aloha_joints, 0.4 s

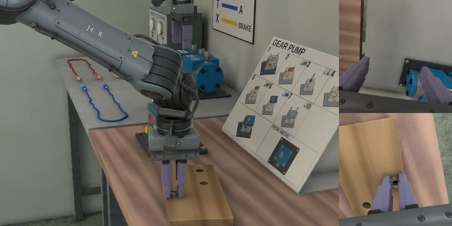R joints -21 25 -1 85 -42 -54 -33, 247 -367 37, 0 0 -100, -98 18 0, 16. L joints 8 0 6 90 -3 -98 -2, 479 282 215, 0 0 -100, 0 100 0, 94. Torso joints 745. Base. Camera -37 -1259 500, 28 91 -31, 96 -29 0
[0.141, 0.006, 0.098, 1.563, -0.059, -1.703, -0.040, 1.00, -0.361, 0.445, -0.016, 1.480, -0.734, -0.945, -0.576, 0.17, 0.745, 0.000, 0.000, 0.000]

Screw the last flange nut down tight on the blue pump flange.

[0.141, 0.006, 0.098, 1.562, -0.059, -1.703, -0.040, 1.00, -0.384, 0.468, 0.011, 1.624, -0.905, -1.010, -0.550, 0.00, 0.745, 0.000, 0.000, 0.000]
